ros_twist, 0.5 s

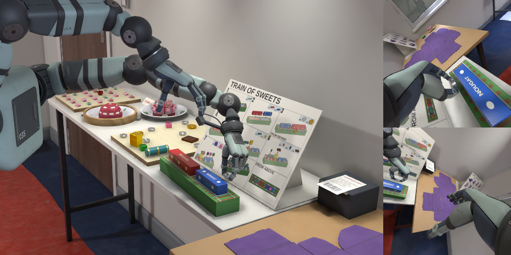R 551 -89 328, 0 0 -100, 100 0 0, 81, tips 13 -10 103, 18 89 104, 3 90 105, -11 90 102. L 656 100 85, -20 -13 -97, -58 81 1, 13, tips 13 -21 104, 12 -56 105, 6 -37 55, -8 -35 49. Base. Camera 729 -1238 685, -12 94 -33, 99 13 1

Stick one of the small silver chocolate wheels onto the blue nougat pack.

right_twist: {linear: {x: -0.001, y: 0.000, z: 0.000}, angular: {x: 0.00, y: 0.00, z: 0.00}}
right_gripper: {position: 0.081}
right_thumb: {thumb_x: 0.000, thumb_y: 0.000, thumb_z: 0.000}
right_index: {index_x: 0.000, index_y: 0.000, index_z: 0.000}
right_middle: {middle_x: 0.000, middle_y: 0.000, middle_z: 0.000}
right_ring: {ring_x: 0.000, ring_y: 0.000, ring_z: 0.000}
left_twist: {linear: {x: 0.005, y: -0.013, z: -0.011}, angular: {x: 0.00, y: 0.00, z: 0.00}}
left_gripper: {position: 0.000}
left_thumb: {thumb_x: 0.000, thumb_y: 0.000, thumb_z: 0.000}
left_index: {index_x: 0.000, index_y: 0.000, index_z: 0.000}
left_middle: {middle_x: 0.000, middle_y: 0.000, middle_z: 0.000}
left_ring: {ring_x: 0.000, ring_y: 0.000, ring_z: 0.000}
cmd_vel: {linear: {x: 0.000, y: 0.000}, angular: {z: 0.000}}
